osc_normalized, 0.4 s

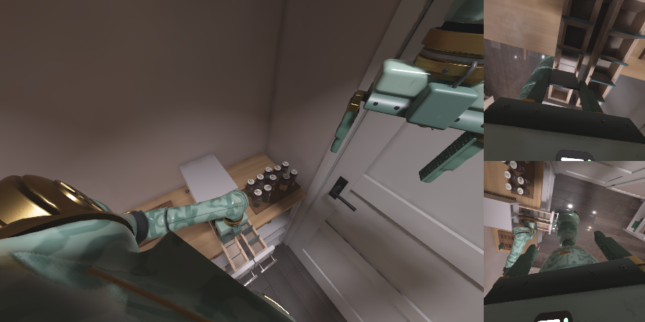R 346 -43 1492, 0 0 -100, 0 -100 0, 110. L 271 214 1004, -13 6 -99, 89 -44 -14, 55. Base. Head 32 45. Camera 83 43 1661, 61 37 -70, 52 -85 0

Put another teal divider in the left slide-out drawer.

[0.000, 0.000, 0.000, 0.000, 0.000, 0.000, -1.00, 0.004, 0.000, -0.035, 0.000, 0.000, 0.027, 0.15, 0.000, 0.000, 0.000, 0.000, 0.000]
